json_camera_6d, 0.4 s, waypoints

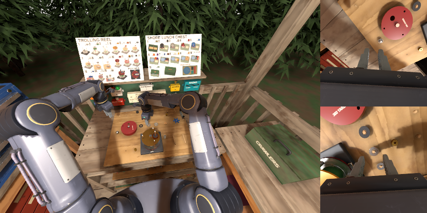R -91 108 810, 0 71 70, 20 -69 70, 44. L -340 55 711, 0 71 70, 85 38 -38, 21. Base. Camera 723, 0 -71 -70
{"right": {"position": [-0.091, 0.108, 0.810], "rotation": [-0.980, -0.136, 0.145, 0.199, -0.687, 0.699], "gripper": 0.044}, "left": {"position": [-0.340, 0.055, 0.711], "rotation": [0.534, -0.592, 0.603, 0.845, 0.377, -0.378], "gripper": 0.021}, "base": [0.000, 0.000, 0.000]}

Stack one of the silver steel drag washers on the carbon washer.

{"right": {"position": [-0.092, 0.140, 0.842], "rotation": [-0.978, -0.147, 0.146, 0.207, -0.685, 0.699], "gripper": 0.044}, "left": {"position": [-0.340, 0.055, 0.711], "rotation": [0.534, -0.592, 0.604, 0.845, 0.377, -0.378], "gripper": 0.021}, "base": [0.000, 0.000, 0.000]}
